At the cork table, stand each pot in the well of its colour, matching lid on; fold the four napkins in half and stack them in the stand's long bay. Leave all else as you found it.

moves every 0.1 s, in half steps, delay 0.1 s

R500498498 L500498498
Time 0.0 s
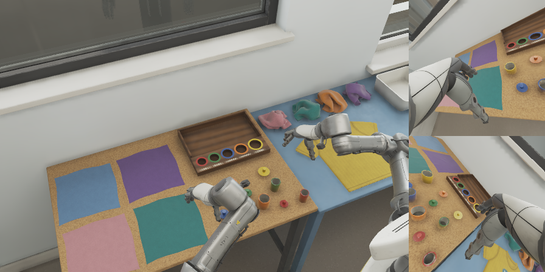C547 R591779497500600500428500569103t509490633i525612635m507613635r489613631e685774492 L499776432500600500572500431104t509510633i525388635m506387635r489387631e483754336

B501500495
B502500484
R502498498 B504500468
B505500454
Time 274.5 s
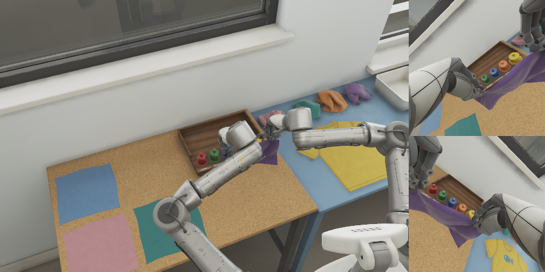C547 R564769504500600500463500593000t520559629i525569635m506559634r489561631e662737471 L522769492500600500532500405000t517459636i525448635m503451634r489450631e473752406

R478478521t500511494 L478476519t506459480
R477482523t500511494 L476480521t506459480
R477486525t500511494 L477484525t506459480
R477490527t500511494 L477490527t506459480
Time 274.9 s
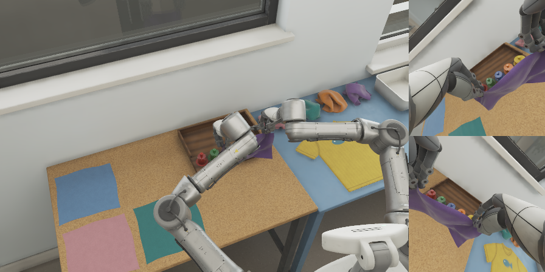C547 R559765509500600500463500593000t520559629i525569635m506559634r489561631e656735471 L517765496500600500532500405000t517459636i525448635m503451634r489450631e474748406

R477494529t500511494 L477494529t506459480
R477498531t500511494 L475496531t506459480
R477498531t500511494 L475496533t506459480
R479498531t500511494 L479498531t506459480
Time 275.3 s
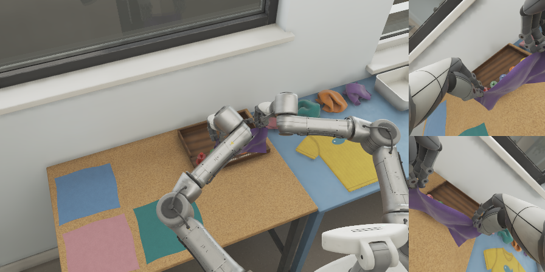C547 R554764516500600499463501593000t520559629i525569635m506559634r489561631e649735472 L512764503500600500532500405000t517459636i525448635m503451634r489450631e476747408

R481498526t500511494 L481498526t506459480
R485498522t500511494 L482498520t506459480
R488498514t500511494 L488498514t506459480
R492498508t500511494 L492498510t506459480
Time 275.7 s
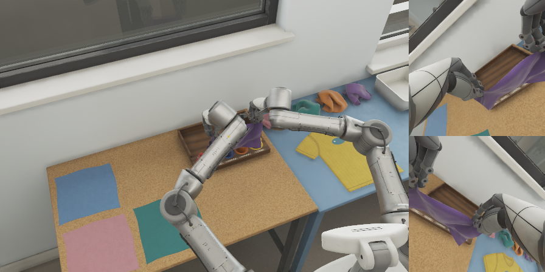C547 R550764523500600500463500593000t520559629i525569635m506559634r489561631e642736472 L507764510500600500532500405000t517459636i525448635m503451634r489450631e479747411

R496498504t500511494 Lt506459480
Rt500511494 L500498500t506459480
Rt500511494 L500498498t506459480
Rt500511494 Lt506459480
Rt500511494 Lt506459480
Rt500511494 Lt506459480
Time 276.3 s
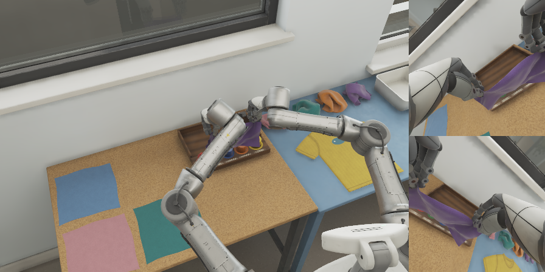C547 R549764523500600500463500593000t520559629i525569635m506559634r489561631e641736472 L507764511500600500532500405000t517459636i525448635m503451634r489450631e479747411

Rt500511494 Lt506459480
Rt500511494 Lt506459480
Rt500511494 Lt506459480
Rt500511494 Lt506459480
Rt500511494 Lt506459480 B503500500
Rt500511494 Lt506459480 B511498500
Rt500511494 Lt506459480 B521497500
R500504504498500500500t500511494 L500504504498500500500t506459480 B531496500
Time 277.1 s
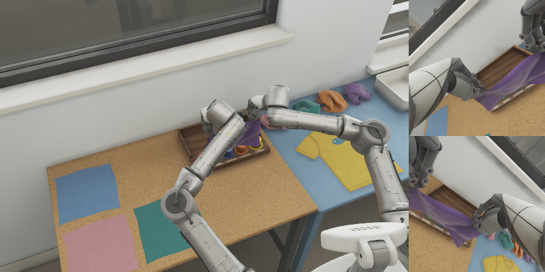C547 R548763526500600501463499593000t520559629i525569635m506559634r489561631e641736474 L506763513500600501532501405000t517459636i525448635m503451634r489450631e479747413

Rt500511494 L500504504t506459480 B538495500
R500498500t500511494 Lt506459480 B542494500
Rt500511494 Lt506459480 B543494500
Rt500511494 Lt506459480 B542494499
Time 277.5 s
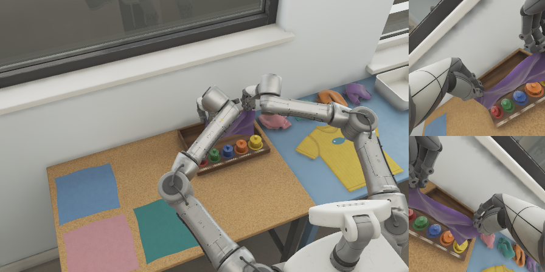C547 R544764543500600499463501593000t520559629i525569635m506559634r489561631e637736489 L502764531500600500532500405000t517459636i525448635m503451634r489450631e475747428

Rt500511494 Lt506459480 B538495499
Rt500511494 Lt506459480 B532496500
Rt500511494 Lt506459480 B524497500
Rt500511494 Lt506459480 B515498500
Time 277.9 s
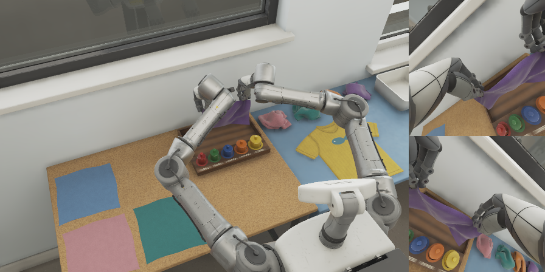C547 R541765558500600499463501593000t520559629i525569635m506559634r489561631e634736505 L499764546500600500532500405000t517459636i525448635m503451634r489450631e471747444

Rt500511494 Lt506459480
Rt500511494 Lt506459480
Rt500511494 Lt506459480
R500500500t500511494 Lt506459480
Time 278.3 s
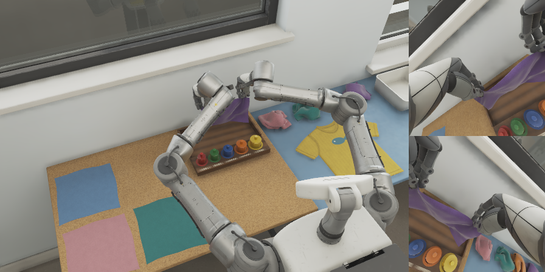C547 R540764560500600500463500593000t520559629i525569635m506559634r489561631e633736509 L498764547500600500532500405000t517459636i525448635m503451634r489450631e470747448

Rt500511494 Lt506459480
Rt500511494 Lt506459480
Rt500511494 Lt506459480
Rt500511494 Lt506459480
